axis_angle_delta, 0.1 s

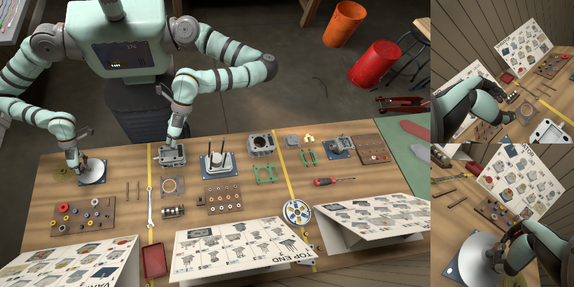R 387 -237 77, 0 7 -100, 99 -17 -1, 10, tips 14 22 91, 15 53 92, 6 38 54. L 407 134 279, -5 -25 -97, -98 17 0, 30, tips 13 -18 105, 18 -61 105, 4 -60 105. Base. Camera 777 204 965, -43 10 -89, 14 99 5

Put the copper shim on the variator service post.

right position: -0.1 -0.1 -0.2; gripper: 0.0; thumb: 0.0 0.2 -0.2; index: 0.1 -0.5 -0.2; middle: 0.0 0.0 0.0
left position: 0.0 0.0 0.0; gripper: 3.0; thumb: 0.0 0.0 0.0; index: 0.0 0.0 0.0; middle: 0.0 -0.1 0.0
